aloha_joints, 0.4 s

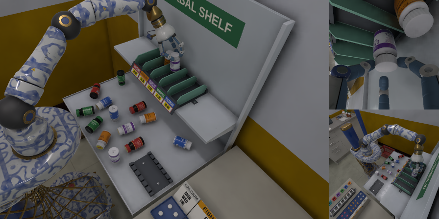R joints -35 59 -63 52 23 68 1, 723 -5 1103, 30 -48 -83, 94 -1 34, 37, tips 0 -25 147, 29 16 148, -19 10 146. Torso joints 568. Base. Camera 142 -658 1728, 42 50 -76, 81 -59 5
[-0.605, 1.032, -1.092, 0.910, 0.397, 1.187, 0.017, 0.26, 0.000, -0.025, 0.147, 0.029, 0.016, 0.148, -0.019, 0.010, 0.146, 0.568, 0.000, 0.000, 0.000]

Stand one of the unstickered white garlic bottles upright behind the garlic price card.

[-0.587, 1.015, -1.036, 0.979, 0.432, 1.105, -0.040, 0.16, 0.000, -0.022, 0.146, 0.026, 0.013, 0.147, -0.019, 0.010, 0.146, 0.568, 0.000, 0.000, 0.000]
